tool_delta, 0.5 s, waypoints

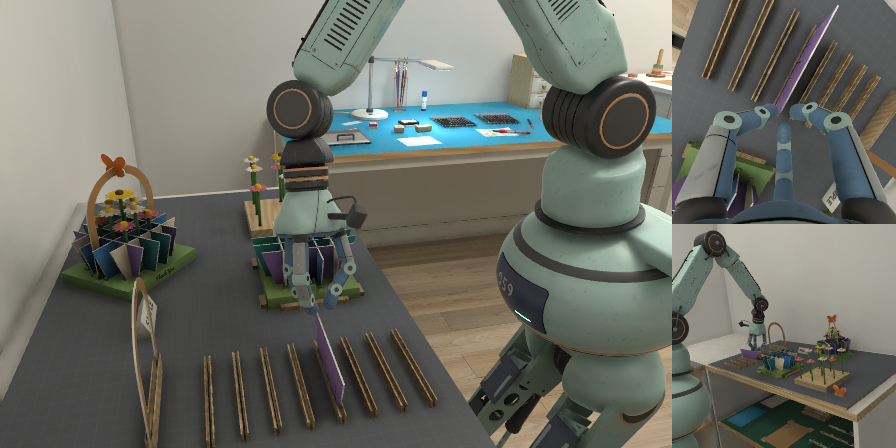R -26 394 617, 8 94 -33, -97 0 -24, 17, tips 0 -17 147, 14 8 147, -14 8 146. Base. Camera 486, 0 41 91, 100 0 0

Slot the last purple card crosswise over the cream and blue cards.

R501499503500500500501t500500500i500500500m500500500 B500500500
